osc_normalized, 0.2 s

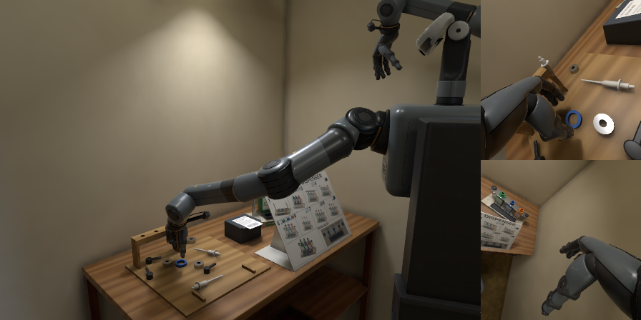R 386 117 691, -7 -39 -92, 89 39 -23, 96, tips 17 -13 122, 29 106 123, 6 107 125, -18 107 121. L 15 798 72, -1 -1 -100, -75 -66 1, 55, tips 17 -11 124, 27 -82 125, 6 -82 125, -13 -41 66. Base. Camera -967 268 653, 93 29 -23, 29 -96 -1

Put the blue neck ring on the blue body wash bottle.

[0.000, 0.000, 0.000, 0.000, 0.000, 0.000, -1.00, 0.000, 0.000, 0.000, 0.000, 0.000, 0.000, 0.000, 0.000, 0.000, 0.000, 0.000, 0.000, -0.002, 0.002, -0.001, 0.000, 0.000, 0.000, -0.14, 0.000, 0.000, 0.000, 0.000, 0.000, 0.000, 0.000, 0.000, 0.000, 0.000, 0.000, 0.000, 0.000, 0.000, 0.000]
